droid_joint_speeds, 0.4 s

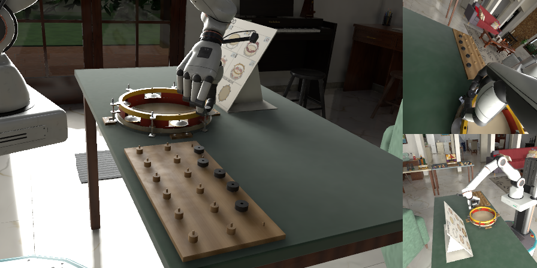R joints 6 40 89 -51 99 120, 558 -149 55, 0 2 -100, -85 -52 -1, 14, tips 25 41 155, 25 92 157, 9 62 102, -14 57 90, -31 56 81. Torso joints 489. Base. Camera -146 -936 426, 61 69 -38, 76 -64 6

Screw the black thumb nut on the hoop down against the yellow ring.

[-0.15, -0.56, 0.94, -0.47, -1.35, -0.45, 0.90, -0.003, 0.002, 0.000, 0.000, 0.000, 0.000, -0.002, -0.001, 0.002, 0.000, 0.001, 0.003, -0.001, -0.001, 0.004, 0.000, 0.000, 0.000, 0.000]
